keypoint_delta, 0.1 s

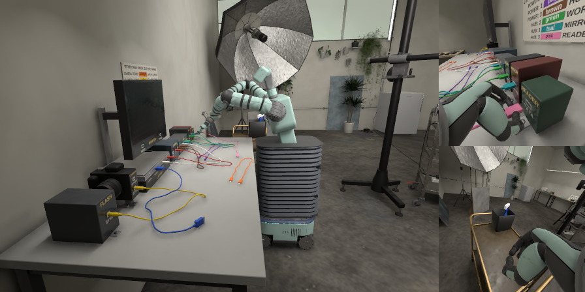R 75 282 2130, -25 87 43, 87 0 49, 0, tips 14 32 91, 16 47 91, 5 37 62. L -173 379 1686, -64 76 8, 12 0 99, 5, tips 16 -28 91, 15 -53 92, 5 -38 53. Base. Camera 423, -1 27 96, 100 2 0

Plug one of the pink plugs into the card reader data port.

R500500500500500500500500500t500500500i500500500m500500500 L496501497502499501501499511t503477484i504522484m500500500 B500500500
